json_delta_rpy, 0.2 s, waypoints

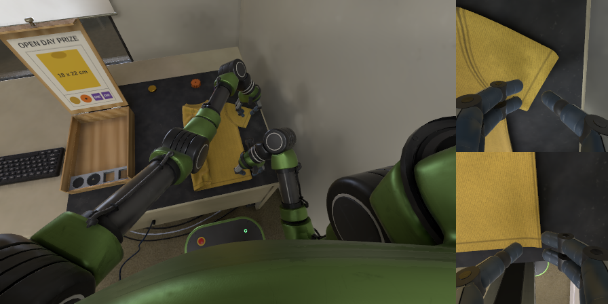R 332 -148 50, 0 0 -100, 0 -100 0, 22, tips 0 -20 145, 12 19 147, -12 19 147. L 609 -215 51, 0 0 -100, -20 -98 0, 22, tips 0 20 145, 12 -19 147, -12 -19 147. Base. Head -12 64. Camera 94 -15 758, 43 -9 -90, -21 -98 0

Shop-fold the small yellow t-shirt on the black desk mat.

{"right": {"position": {"x": 0.2, "y": 1.4, "z": -4.6}, "rotation": {"roll": 0.0, "pitch": 0.1, "yaw": 0.0}, "thumb": {"thumb_x": 0.0, "thumb_y": -0.3, "thumb_z": 0.1}, "index": {"index_x": 0.0, "index_y": -0.3, "index_z": -0.7}, "middle": {"middle_x": 0.0, "middle_y": -0.1, "middle_z": -0.4}}, "left": {"position": {"x": 0.3, "y": 0.2, "z": -5.0}, "rotation": {"roll": 0.0, "pitch": -0.4, "yaw": -0.5}, "thumb": {"thumb_x": 0.0, "thumb_y": 0.1, "thumb_z": 0.0}, "index": {"index_x": 0.0, "index_y": -0.4, "index_z": 0.4}, "middle": {"middle_x": 0.0, "middle_y": -0.1, "middle_z": -0.1}}, "base": {"forward": 0.1, "left": -0.1, "turn_left": 0.0}}
